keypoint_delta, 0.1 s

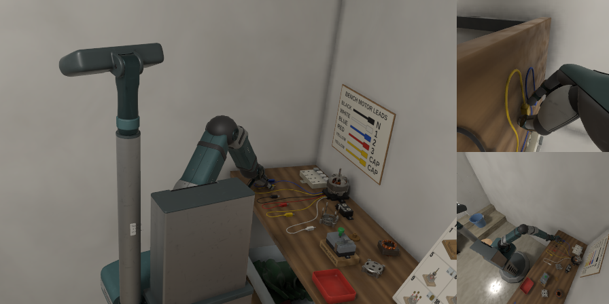R 237 929 1792, 72 64 26, -34 1 94, 10, tips 16 29 124, 16 65 125, 6 43 75. Base. Camera 943, 3 40 91, 100 -7 0

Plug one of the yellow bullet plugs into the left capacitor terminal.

R500502500499500504502500496t500503499i500498500m500500499
